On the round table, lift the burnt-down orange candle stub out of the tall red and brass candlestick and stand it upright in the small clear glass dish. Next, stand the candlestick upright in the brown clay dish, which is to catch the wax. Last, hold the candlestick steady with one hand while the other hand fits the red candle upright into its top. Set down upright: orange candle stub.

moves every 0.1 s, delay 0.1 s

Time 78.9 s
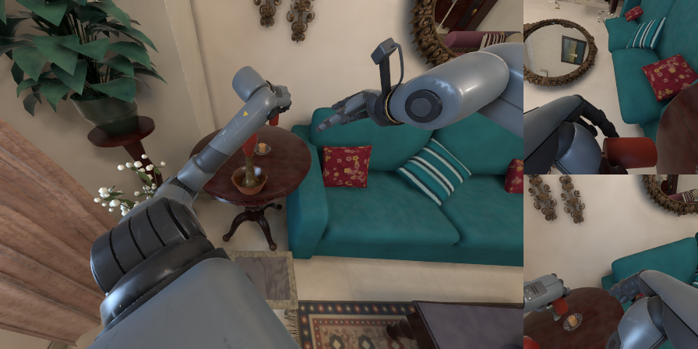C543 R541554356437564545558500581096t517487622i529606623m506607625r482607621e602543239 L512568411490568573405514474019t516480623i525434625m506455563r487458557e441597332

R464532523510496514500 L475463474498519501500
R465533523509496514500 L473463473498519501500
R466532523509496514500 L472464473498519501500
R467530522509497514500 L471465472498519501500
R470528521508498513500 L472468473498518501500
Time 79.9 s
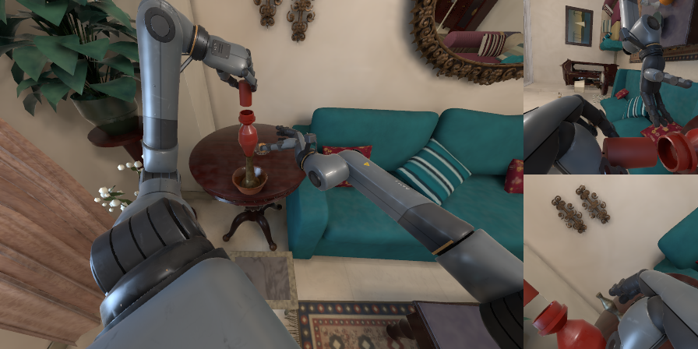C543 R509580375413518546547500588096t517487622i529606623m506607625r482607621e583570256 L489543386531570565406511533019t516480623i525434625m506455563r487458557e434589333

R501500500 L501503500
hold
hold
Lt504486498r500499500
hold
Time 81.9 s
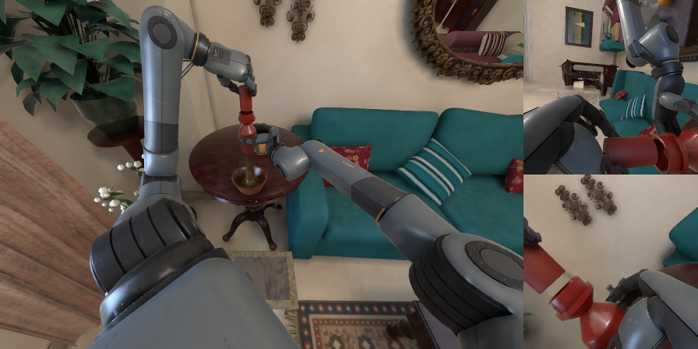C543 R490582386413518547547500588064t517505624i527585625m506587625r484586621e562562267 L489545386531570564406512533020t518481624i525434625m506455563r486457557e433590332

Rt500499500i500495500m500501500r500495500e500501499
Rt500502500i500499500m500499500r500495500
Rt500508500i500497500m500498500r500497500
Rt500514500i500495500m500496500r500499500
Rt500514500i500494500
Rt500514499i499492499m500495499
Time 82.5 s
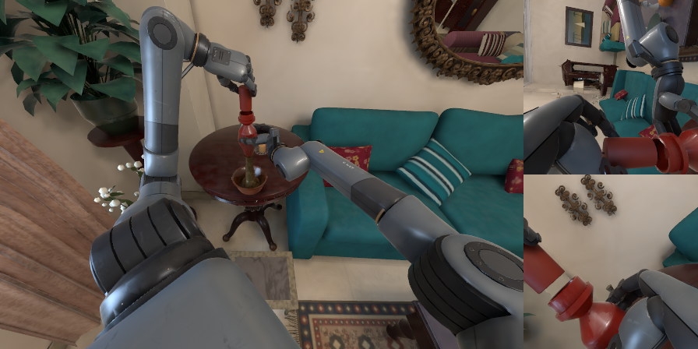C543 R490583386413518547548500588060t517507624i527582625m506586625r484582621e562563267 L489545386531570564406512533019t516480623i525434625m506455563r486457557e433590332

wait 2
L500501500
L499502501499500499500
L499503503499500498500
L499504504499500498500
L499505503499500499500
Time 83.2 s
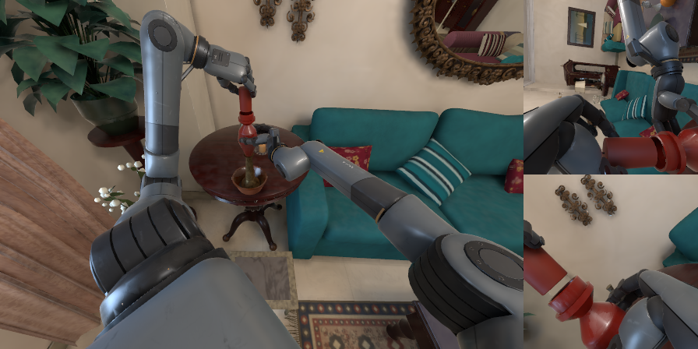C543 R490583386413518547548500588060t517507624i527581624m506585624r484582621e562562267 L489546387533570563407514533019t516480623i525434625m506455563r486457557e434591332

L500505501
L500505500
L500505499
L500505499
L500505500
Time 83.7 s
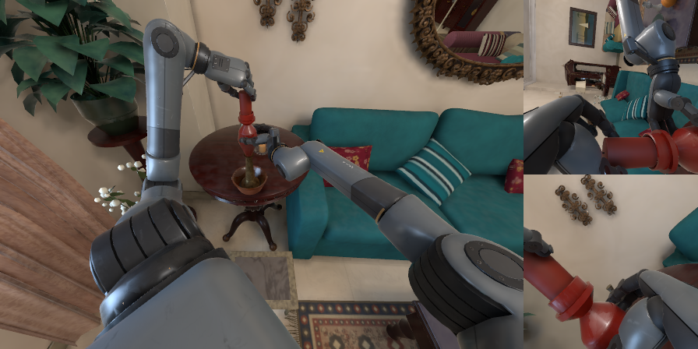C543 R489583386413518547547500588060t517507624i527581624m506585624r484582621e562562267 L489549387533570563407515533019t516480623i525434625m506455563r486457557e434594330

L501506500t504487498
L501506500
L500506499
L500506499
L500500500
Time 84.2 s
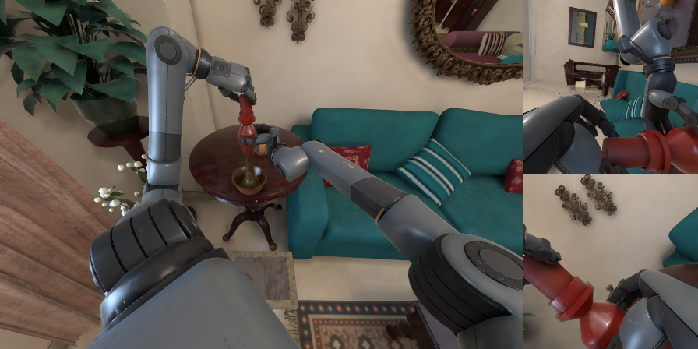C543 R490583386413518547548500588060t517507624i527581624m506585624r484582621e562562267 L489552388533570563407515533019t516480623i525434625m506455563r486457557e434596329

hold
L500500501
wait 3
Rt501513500i500494500 Li499513496
Rt501506500i500497500m500498500r500499500 Lt501494499i499506498
Rt500499500i500501500m500501500r500501500 Lt500501500i500499500
hold
Rt500498500i500502500m500502500r500502500 Lt500502500i500499500
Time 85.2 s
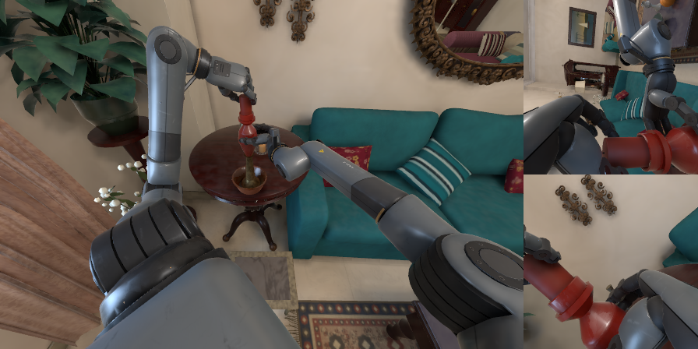C543 R490583386413518547548500588063t517505624i527583625m506587625r484583621e562562267 L489552388533571563407514533022t516482623i525432625m506455563r486457557e434596329

Rt500498500i500502500m500502500r500503500 Lt500502500i500498500
Rt500497500i500503500m500503500r500504500 Lt500503500i500497500
Rt500492500i501512500m500508500r499511500 Lt500508500i501488500m500501505r500502504
Rt500488500i502517500m500514500r499513500 Lt500512500i501484500m500502507r500502506
Rt500485498i502517499m500517500r499515500 Lt501516500i502481500m500501509r500502507
Ri501510499m500512500r499513500 Lt501518500i502482500r500501505
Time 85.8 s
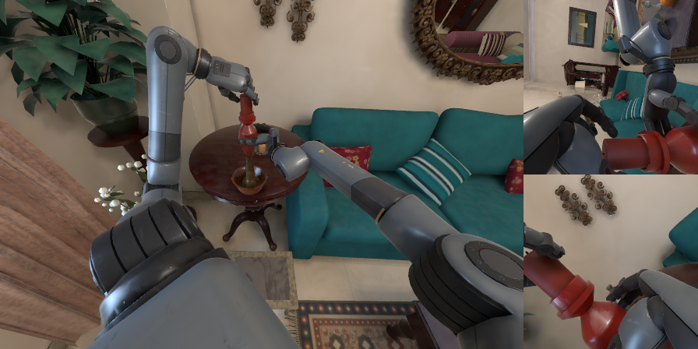C543 R490583386413518547547500588081t516497624i528595625m506595625r483594621e562562267 L489552388533571563407514533034t516489623i526422625m506456567r487459560e434596329

Ri500505499 L500500500i501486500m500499505r500501504
Lt500507500
Lt500501500
Li500499500r500500501
hold
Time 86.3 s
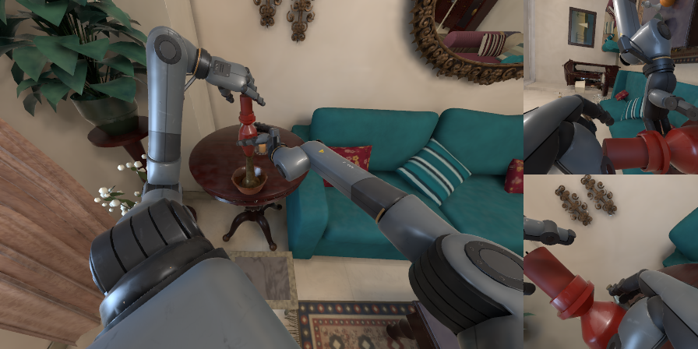C543 R490583386413518547548500588096t516487622i529606623m506607625r482607621e562562267 L489552388533571563407515533061t517506624i528401625m506456575r487460567e434596329

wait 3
R505499497 L498495496
R513497493 L495489489e494494500
R523495487e530507489 L495480484501498500500e484485499
R532493481e539502485 L499472481502495502500e483479502
R540492479e543496481 L509471486503490504500e489474507
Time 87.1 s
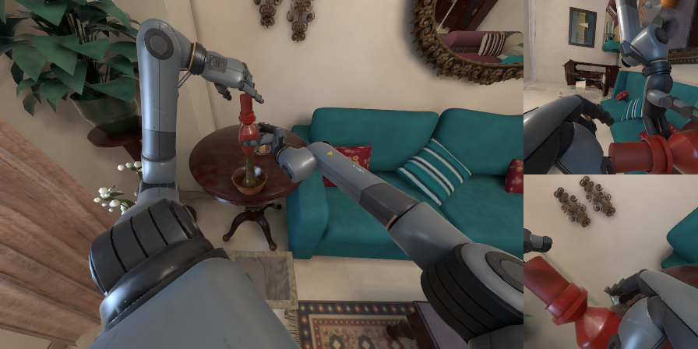C543 R495582384413518547548500588096t516487622i529606623m506607625r482607621e569565264 L487547384532570563406514532061t517506624i528401625m506456575r487460567e431593329

R543494479e541488480 L522478498504486505500e492473508
R547497480 L530486506504483506500
R549499481 L530492509504482506500
R550499482 L529496508503481504500
R551499482 L527501506501481501500
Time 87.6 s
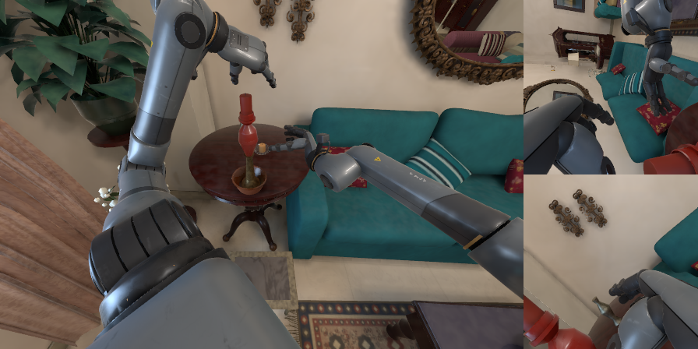C543 R518579373414518547548500588096t516487622i529606623m506607625r482607621e589558253 L497537383508568573400503507062t517506624i528401625m506456575r487460567e425577333

R551499482 L525506505500481499500
R551499483 L524509505500481498500
R548499484 L524510505499481498500
R546500485 L524510505499481498500
R539500487 L523511504499481497500
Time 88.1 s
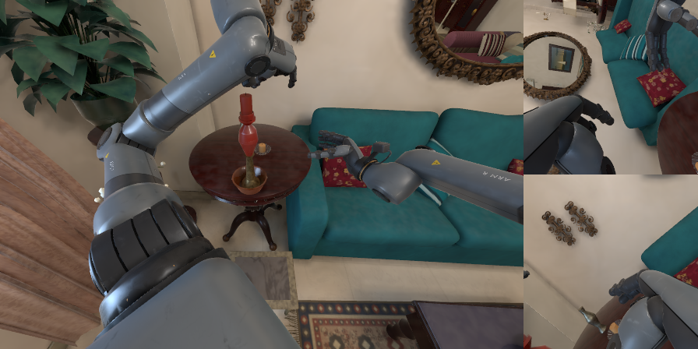C543 R546579364414518547548500588096t516487622i529606623m506607625r482607621e599540243 L510539386481569570404503471062t517506624i528401625m506456575r487460567e425558335

R529500490 L523512504499481497500
R517500494 L520515505499481497500
R507500497 L515519505499481497500e524413466
L513530502498482497500
L511543500497483496500
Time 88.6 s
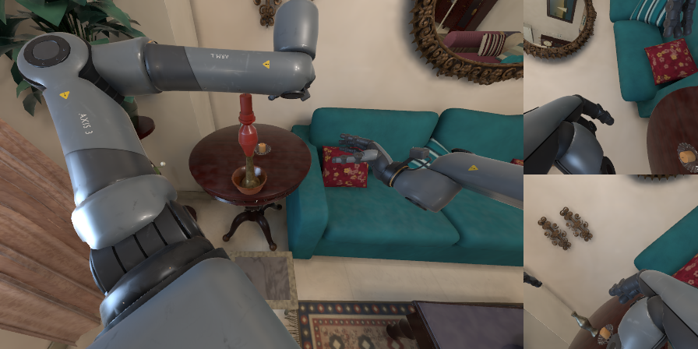C543 R559579360413518547548500588096t516487622i529606623m506607625r482607621e601535238 L520546388461571558421506439062t517506624i528401625m506456575r487460567e431519326

L504551499496486496500
L497555496496490496500
L491555493496493496500
L487554491496495497500
L486553491496497497500
